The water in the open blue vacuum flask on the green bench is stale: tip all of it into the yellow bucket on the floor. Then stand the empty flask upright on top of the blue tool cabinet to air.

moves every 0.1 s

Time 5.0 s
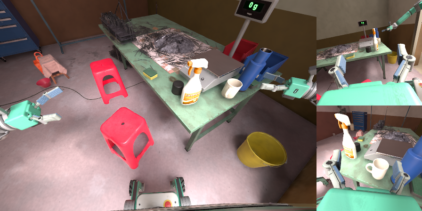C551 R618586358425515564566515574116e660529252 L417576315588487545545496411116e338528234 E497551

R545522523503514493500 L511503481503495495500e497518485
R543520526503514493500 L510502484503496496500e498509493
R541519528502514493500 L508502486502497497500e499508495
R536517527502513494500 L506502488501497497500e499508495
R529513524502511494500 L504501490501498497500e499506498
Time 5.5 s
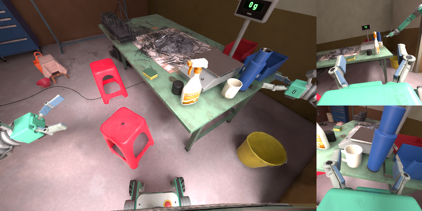C551 R639597371443520580582504557116e657531262 L422577308584480551551496414116e337535228 E497551

R521509518501508495500 L503500492501499498500e499502502
R513504513500506497500 L502499494501499499500e500500502
R506501506 Le500499502
R500499501 L499499497
R499498499
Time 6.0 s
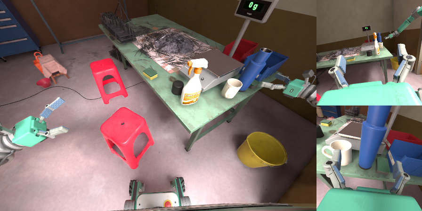C551 R644600376450521584586500551116e655533268 L423578307583478552552496415116e337536228 E497551

hold
hold
hold
R499497499
R498496499
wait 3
R497499503
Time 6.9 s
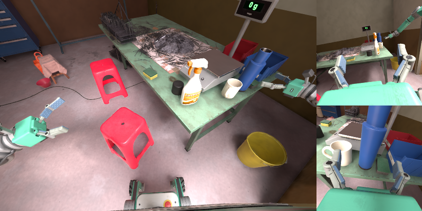C551 R644599376450522584586500551116e655533267 L423578307583478552552496415116e337536228 E497551

R494501509501500500500
R489504518
R485506525
R481507531
R480506532
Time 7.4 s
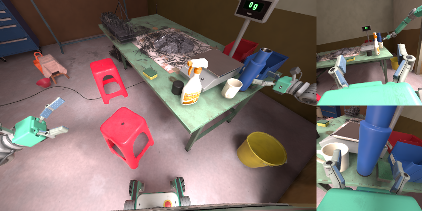C551 R638602386450521584586500552116e649535278 L423578307583478552552496415116e337536228 E497551

R483505527
R487503520
R491501514
R494500510
R496499505
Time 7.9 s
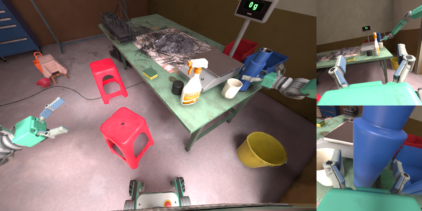C551 R632605397450521584586500551116e642539288 L423578307583478552552496415116e337536228 E497551

hold
hold
R500498498500501500460
R500498499500501500460
R500498499500500500460
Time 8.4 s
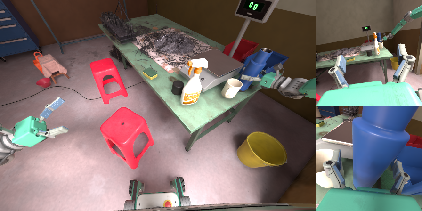C551 R631605397450521584586500551116e642539288 L423578306583478552552496415116e337536228 E497551

hold
R499498499500500500460
R499498499500500500460
R499498499500500500460
R500498499500500500490
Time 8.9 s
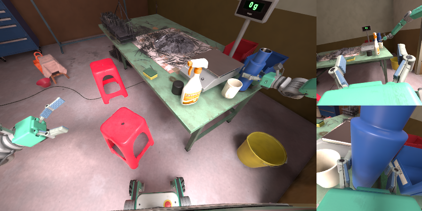C551 R631605398450521584586500551072e642539288 L423578306583478552552496415116e337536228 E497551

R500497499500500500490
R500492499500500500490
R501485498
R504473495
R509467490501501500500
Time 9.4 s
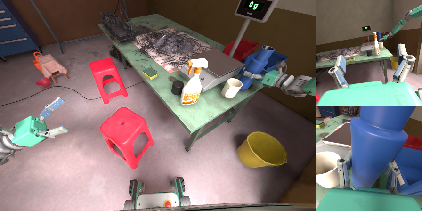C551 R632601397450522584586500551072e644536286 L423578306583478552552496415116e337536228 E497551

R521472479501502500500
R532484469501502500500
R538497463501503500500
R539505463501503500500
R538510464500503500500
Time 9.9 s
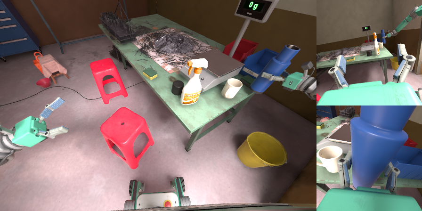C551 R648596382455521587589500547072e653532270 L423578306583478552552497415116e337536228 E497551

R537512466500503500500
R531512469500503500500
R526512473
R518507481500502500500
R511504488
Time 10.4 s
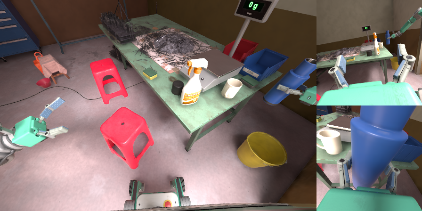C551 R664604368458521588590500543072e657536262 L423578307583478552552497415116e336536228 E497551

R505500494
hold
hold
hold
hold
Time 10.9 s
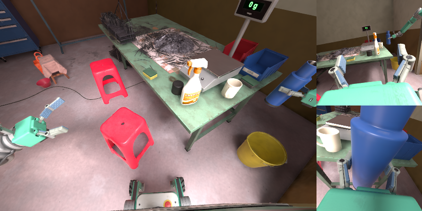C551 R665604367459521589591500542072e657537262 L423578307583478552552496415116e336536228 E497551

hold
hold
R498495499
hold
hold
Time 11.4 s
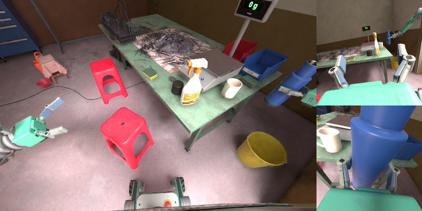C551 R665604367459521589591500542072e657537262 L423578307583478552552496415116e336536228 E497551

hold
R499498499 L498499498
R499501499e499505502 L498503498e500505501
R499506499e500510501 L498508498e500510501
R499511498e500516501 L498514499e500516501
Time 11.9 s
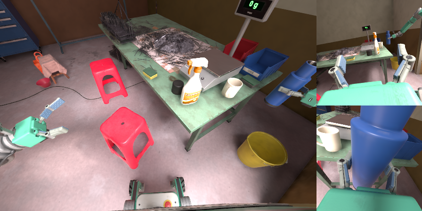C551 R665605367459521589591500542072e657537262 L423578306583478552552496415116e336536228 E497551

R499515498e499519502 L499518499e500520501
R499520499e499523503 L499523498e500525501
R499524499e498526505 L499526498e500527503
R499524498e499526504 L498525499e500526502
R499521499e499524502 L498523499e500524502
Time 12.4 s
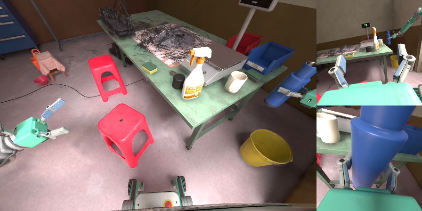C551 R665606367459521589591500542072e657537263 L423579307583478552552496415116e336537228 E497551

R499520499e499524502 L499523498e500523502
R499520499e499524502 L499522498e500523502
R499519499e499523501 L499522498e500522502
R499519499e499523501 L498521498e500522502
R499517498e500522501 L498520498e500521501
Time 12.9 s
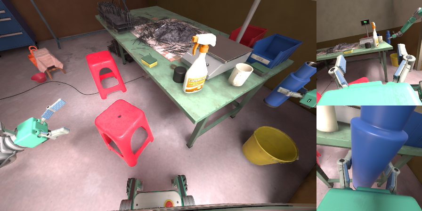C551 R665606367459521589591500542072e657538263 L423580306583478552552496415116e336537229 E497551

R499516498e500520501 L499518499e500520501
R499516499e499520501 L499519499e500520502
R499518499e499522502 L499520499e500521502
R499518499e499523502 L498521499e500521502
R499517499e499522501 L499520498e500521502
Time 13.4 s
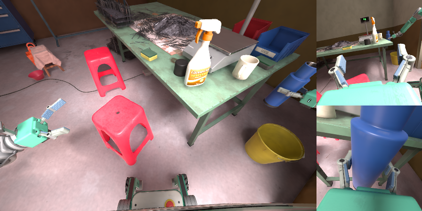C551 R665606367459521589591500542072e657538263 L423580307583478552552496415116e336537229 E497551

R499517499e500521501 L499519498e500520502
R500516499e500521501 L499518498e500520501
R500516498e500520501 L498518499e500519501
R499516499e500520501 L498518499e500520502
R499518499e499521502 L499520499e500521502
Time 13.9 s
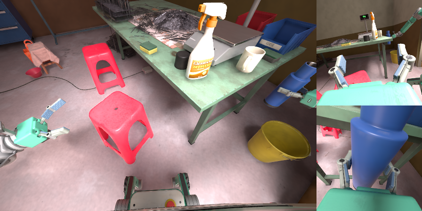C551 R665606367459521589591500542072e657538263 L423580307583478552552497415116e336537229 E497551

R499516499e500522500 L499519498e500521500
R499512499e501519498 L499515498e500518499
R499506499e502513497 L499509498e500512501
R499502499e501507499 L498504499e500505502
Re500503501 L498500499e500501502
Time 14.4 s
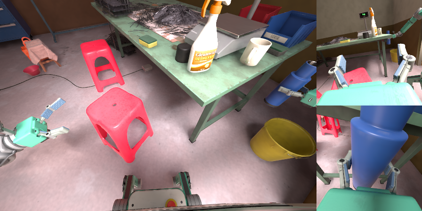C551 R665605367459521589591500542072e657537262 L423579307583478552552496415116e336537228 E497551

hold
hold
R504500501501501499500
R511505503501503500500
R519512507500506501500
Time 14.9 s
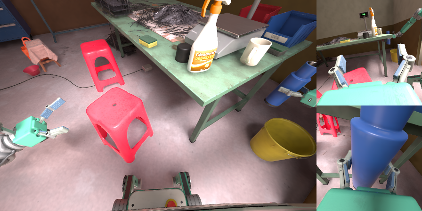C551 R667606368460520589591500541072e656539264 L423579307583478552552496415116e336537228 E497551

R526519510500508501500
R528527512502511503500
R527535509502514507500
R521537501502515511500
R515533493502514513500
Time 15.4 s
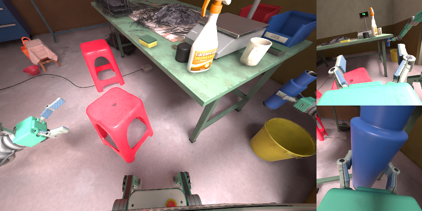C551 R680622372476515596597509522072e648557276 L423579307583478552552496415116e336537228 E497551

R510529486501513514500
R508526481501511516500
R506523478502510517500
R505522475502509517500
R505521474502508517500
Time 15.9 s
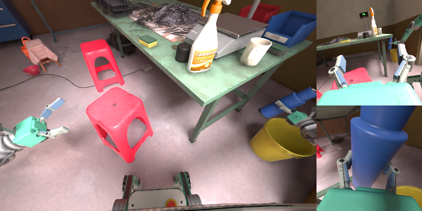C551 R684638363492508599593536504072e645570273 L423579307583478552552496415116e336537228 E497551

R505520474501507517500
R500520478501506517500
R495519482501505518500
R489518489500503518500
R487516494499502518500
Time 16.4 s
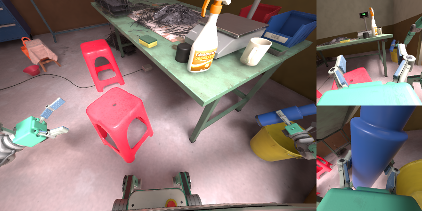C551 R684650353500506600577564496072e643578269 L423579307583478552552496415116e336537228 E497551

R485515498499502519500
R485514498499502519500
R487511499499501519500
R488510500499501518500
R490508500499502517500
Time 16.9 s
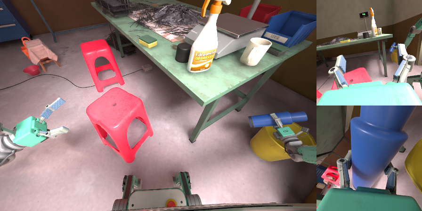C551 R677658352500508600551586493072e640583269 L423579307583478552552496415116e336537228 E497551

R492505501499502516500
R494503501499502515500
R495502501500502514500
R496500501500502512500
R497499501500501511500
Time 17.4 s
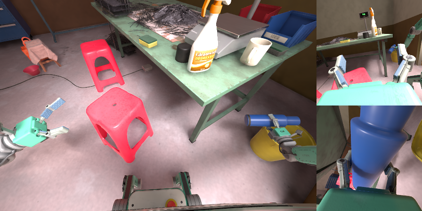C551 R674662353502510599526596490072e638584270 L423579307583478552552496415116e336537228 E497551

R498498501500501510500
R498499501500501510500
R499498501500501509500
R499497501499501508500
R499496501499501508500
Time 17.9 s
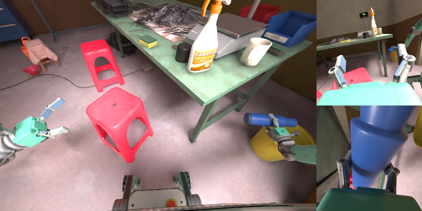C551 R673663354502511599510599489072e638585270 L423579307583478552552496415116e336537228 E497551

R499496501500501508500
R500496501500501507500
R500496501500501507500
R501495501500501507500
R501495501500501507500
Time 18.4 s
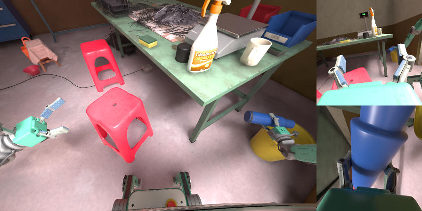C551 R673663355502512599496599488072e638584270 L423579307583478552552496415116e336537228 E497551

R501495501500501507500
R501495501500501507500
R501495501500501507500
R501495502500501507500
R502494502500501507500
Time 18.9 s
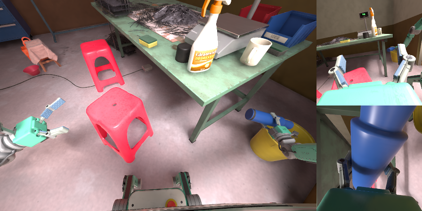C551 R674662356502513599483598487072e639583271 L423579307583478552552496415116e336537228 E497551

R502494502500501506500
R503494501500501506500
R502494501500502507500
R503494501500502508500
R503493502500501508500
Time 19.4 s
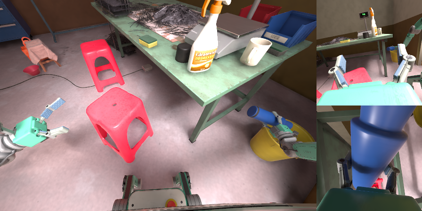C551 R676660357503514599470594488071e639582271 L423579307583478552552496415116e337537228 E497551

R504493502499501509500
R505492503499502510500
R507490503500502512500
R508489504500502513500
R510488504500502513500
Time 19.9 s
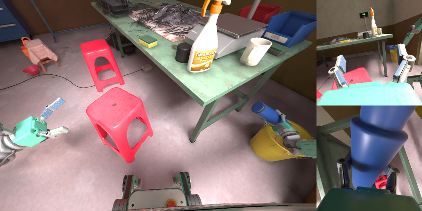C551 R679657359503515599451586488071e640580271 L423579307583478552552496415116e337537228 E497551

R510489504500502512500
R507491503500502509500
R504492502500502506500
R502494501500501503500
hold
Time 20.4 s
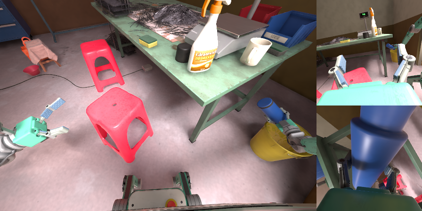C551 R683654361504516599438578490071e641579272 L423579307583478552552496415116e337537228 E497551

hold
hold
hold
hold
R500497499
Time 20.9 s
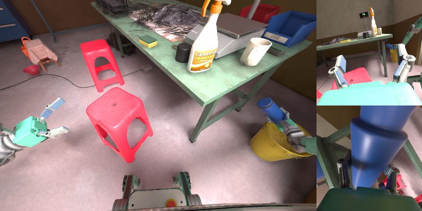C551 R683654361504516599438578490071e641579272 L423579307583478552552496415116e337537228 E497551

hold
R500497500
hold
hold
hold
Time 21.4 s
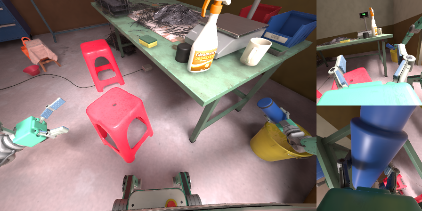C551 R683655361504516599438578489071e641580272 L423579307583478552552496415116e337537228 E497551

hold
hold
R501492498500499498500
R502485497501498496500
R504475496502496492500
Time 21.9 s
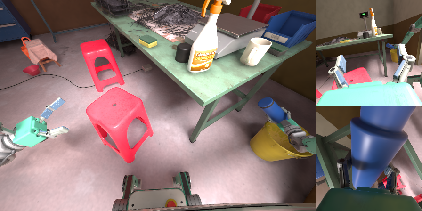C551 R683652360503516599441580489071e642577271 L423579307583478552552496415116e337537228 E497551

R505468495502494489500
R506460495503492486500
R506454495504491484500
R505451497504491483500
R504450498504492483500
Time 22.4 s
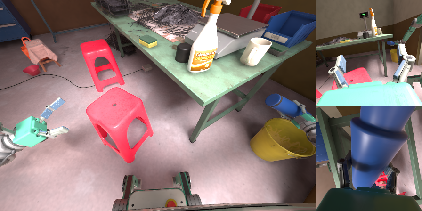C551 R686633358493511599464593487071e652561266 L423579307583478552552496415116e336537228 E497551

R503449500504492482500
R502447501504492482500
R501446502503492482500
R500445504503493482500
R499445505504493483500
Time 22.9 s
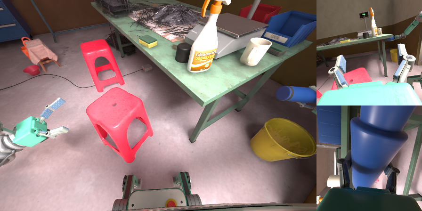C551 R688608359483510598498599490071e659545255 L423579307583478552552496415116e336537228 E497551

R498444506504493483500
R498444507504494482500
R497443507504494482500
R495442508504494482500
R495441508504494482500
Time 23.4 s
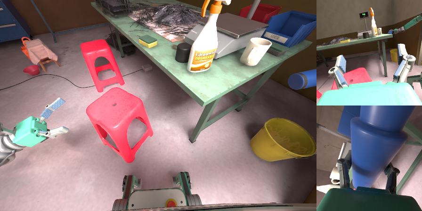C551 R686580363475510596531595498071e662540243 L423579307583478552552496415116e336537228 E497551

R494441508504495482500
R494442508504495482500
R493441508504495482500
R493441508504495482500
R493441507504496482500
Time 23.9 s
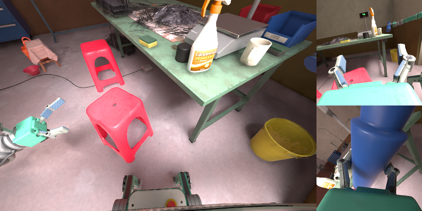C551 R684550368470513595560580508071e662538241 L423579307583478552552496415116e336537228 E497551

R492441506504496482500
R492441505504497482500
R492441504504497483500
R492441503504497483500
R493441502504497483500
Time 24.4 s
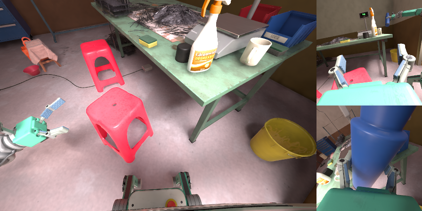C551 R680521371469517594581556517071e661532246 L423579307583478552552496415116e336537228 E497551

R493441500504498483500
R493440498504498483500
R493440496504499483500
R493441494504499483500e492478515
R494441491504499483500e491477515
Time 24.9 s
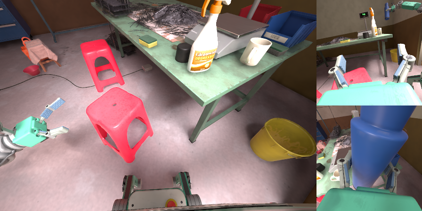C551 R678491370471520594593527523071e658520254 L423578307583478552552496415116e336536228 E497551

R495443489504499484500 Le500499502
R495447488504500486500
R496455487503501488500
R498467490502501491500
R498477493502500494500
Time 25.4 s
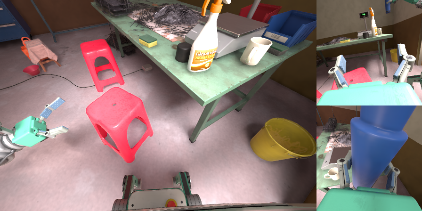C551 R676467365476522595597503523071e654508258 L423578307583478552552497415116e337536229 E497551

R499488496
hold
hold
hold
hold
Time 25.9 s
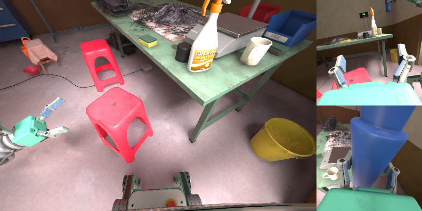C551 R676465364477521595597501524071e653507258 L423578307583478552552496415116e337536228 E497551

hold
R498497498
R497497498
hold
hold
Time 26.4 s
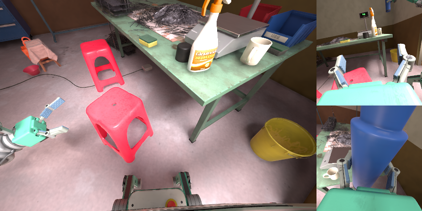C551 R676465364477521595597501524071e654507258 L423578307583478552552496415116e337536229 E497551

hold
hold
hold
hold
hold
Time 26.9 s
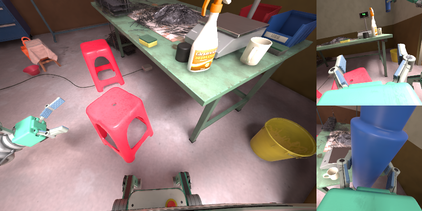C551 R676465364477521595597501524071e654507258 L423578307583478552552496415116e336536229 E497551

hold
hold
hold
hold
hold
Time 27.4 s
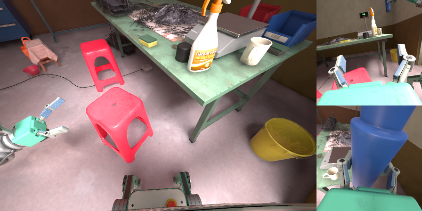C551 R676465364477521595597501524071e654507258 L423578307583478552552496415116e336536229 E497551

hold
E506496
E528483
E560464
E594444
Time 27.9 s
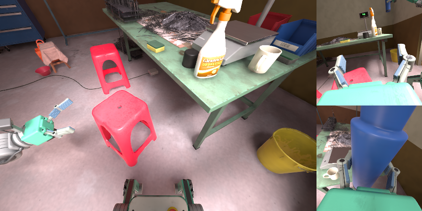C548 R687466347485521597599501515071e655508243 L430579313587478544544496410116e337537243 E502548

E620428
R498497498 E630421
E624425
E602439
E567460
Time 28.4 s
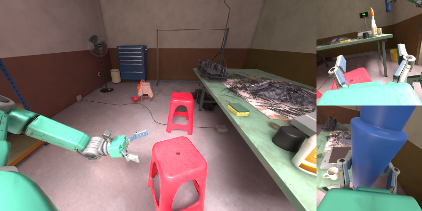C526 R720474213544521587589501455071e633516147 L491587335596478485484496401116e374545332 E538526

hold
hold
hold
hold
hold
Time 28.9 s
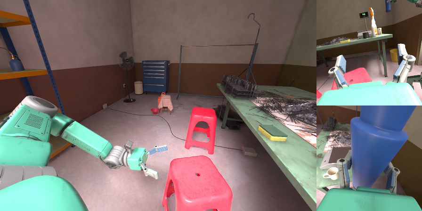C522 R717476186555521581583501444071e623518131 L504589335594478473472496404116e388546346 E545522

hold
hold
R498497500
hold
hold
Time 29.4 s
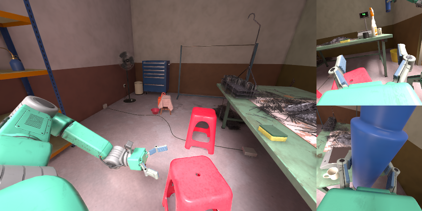C522 R717476186555521581583501444071e623518131 L504589335594478473472496404116e388546346 E545522

hold
hold
hold
hold
hold
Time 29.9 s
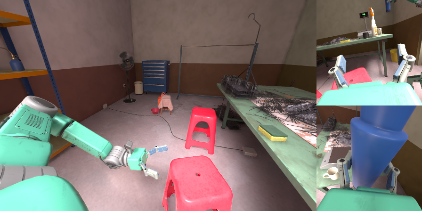C522 R717476186555521581583501444071e623518131 L504589335594478473472496404116e388546346 E545522

hold
hold
hold
hold
hold
